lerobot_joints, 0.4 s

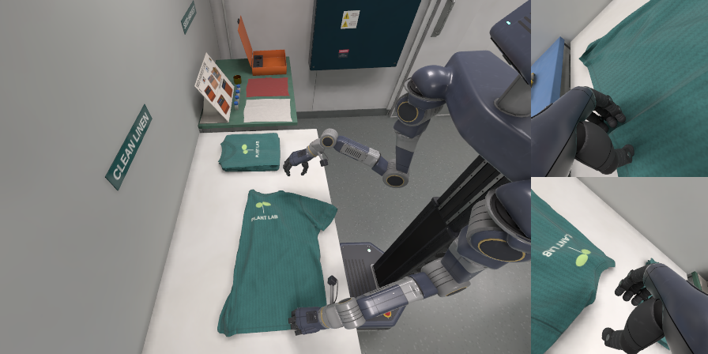R joints 57 -5 -32 107 16 -66 -28, 436 -293 152, 7 0 -100, 100 -1 7, 49, tips 15 15 124, 21 79 125, 4 79 125, -13 79 122, -27 81 110. L joints -35 -4 51 80 19 -41 -25, 449 284 16, 3 0 -100, -100 0 -3, 34, tips 15 -23 124, 21 -72 125, 4 -73 125, -13 -71 122, -28 -73 109. Torso joints 744. Base. Camera 539 427 1030, 4 -62 -78, -100 1 -5
{"right_j1.pos": 57.4, "right_j2.pos": -4.8, "right_j3.pos": -32.1, "right_j4.pos": 106.7, "right_j5.pos": 15.7, "right_j6.pos": -65.8, "right_j7.pos": -27.5, "right_grip.pos": 51, "right_thumb_x.pos": 15.1, "right_thumb_y.pos": 14.8, "right_thumb_z.pos": 124.1, "right_index_x.pos": 21.1, "right_index_y.pos": 78.8, "right_index_z.pos": 125.0, "right_middle_x.pos": 3.6, "right_middle_y.pos": 79.4, "right_middle_z.pos": 125.2, "right_ring_x.pos": -12.8, "right_ring_y.pos": 79.2, "right_ring_z.pos": 121.9, "right_little_x.pos": -27.4, "right_little_y.pos": 81.5, "right_little_z.pos": 109.7, "left_j1.pos": -35.2, "left_j2.pos": -4.2, "left_j3.pos": 51.0, "left_j4.pos": 80.0, "left_j5.pos": 19.3, "left_j6.pos": -40.9, "left_j7.pos": -25.3, "left_grip.pos": 35, "left_thumb_x.pos": 14.8, "left_thumb_y.pos": -23.4, "left_thumb_z.pos": 123.5, "left_index_x.pos": 21.1, "left_index_y.pos": -72.0, "left_index_z.pos": 125.3, "left_middle_x.pos": 3.8, "left_middle_y.pos": -72.9, "left_middle_z.pos": 125.1, "left_ring_x.pos": -12.8, "left_ring_y.pos": -70.7, "left_ring_z.pos": 121.6, "left_little_x.pos": -28.1, "left_little_y.pos": -72.7, "left_little_z.pos": 109.4, "t1.pos": 743.6, "forward.pos": 0.0, "left.pos": 0.0, "turn_left.pos": 0.0}

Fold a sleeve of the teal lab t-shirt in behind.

{"right_j1.pos": 57.4, "right_j2.pos": -4.7, "right_j3.pos": -32.2, "right_j4.pos": 106.7, "right_j5.pos": 15.6, "right_j6.pos": -65.9, "right_j7.pos": -27.4, "right_grip.pos": 52, "right_thumb_x.pos": 15.5, "right_thumb_y.pos": 15.3, "right_thumb_z.pos": 124.1, "right_index_x.pos": 21.1, "right_index_y.pos": 79.0, "right_index_z.pos": 125.0, "right_middle_x.pos": 3.6, "right_middle_y.pos": 79.1, "right_middle_z.pos": 125.1, "right_ring_x.pos": -12.8, "right_ring_y.pos": 78.7, "right_ring_z.pos": 122.0, "right_little_x.pos": -27.3, "right_little_y.pos": 81.2, "right_little_z.pos": 109.7, "left_j1.pos": -35.2, "left_j2.pos": -4.3, "left_j3.pos": 50.9, "left_j4.pos": 79.6, "left_j5.pos": 19.5, "left_j6.pos": -40.6, "left_j7.pos": -25.5, "left_grip.pos": 0, "left_thumb_x.pos": 17.6, "left_thumb_y.pos": -49.1, "left_thumb_z.pos": 116.8, "left_index_x.pos": 20.1, "left_index_y.pos": -57.2, "left_index_z.pos": 122.2, "left_middle_x.pos": 3.8, "left_middle_y.pos": -64.2, "left_middle_z.pos": 123.5, "left_ring_x.pos": -12.7, "left_ring_y.pos": -65.5, "left_ring_z.pos": 121.6, "left_little_x.pos": -27.1, "left_little_y.pos": -67.3, "left_little_z.pos": 109.3, "t1.pos": 743.4, "forward.pos": 0.0, "left.pos": 0.0, "turn_left.pos": 0.0}
